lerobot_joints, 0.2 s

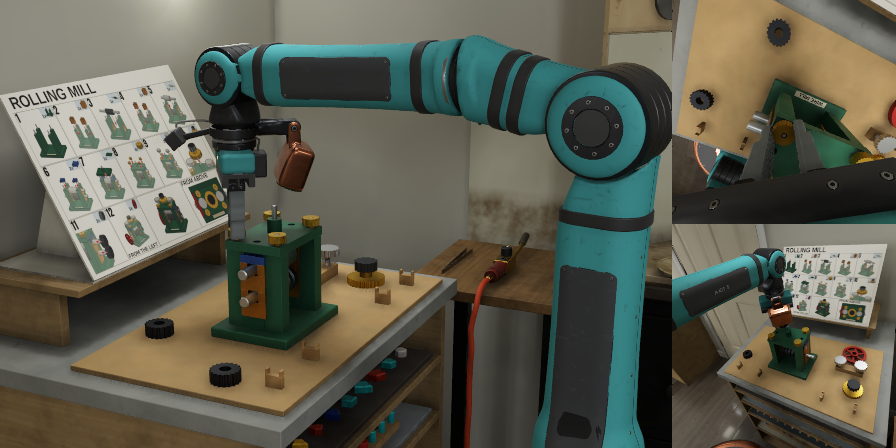R joints 15 -7 100 0 86 135, 571 -135 174, 0 0 -100, 51 -86 0, 23. Camera -54 1172 576, 33 -91 -27, -94 -34 0
{"j1.pos": 14.8, "j2.pos": -6.8, "j3.pos": 100.2, "j4.pos": 0.1, "j5.pos": 86.3, "j6.pos": 134.7, "grip.pos": 21}

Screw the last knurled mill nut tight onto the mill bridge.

{"j1.pos": 14.8, "j2.pos": -6.8, "j3.pos": 100.1, "j4.pos": 0.1, "j5.pos": 86.4, "j6.pos": 135.2, "grip.pos": 31}
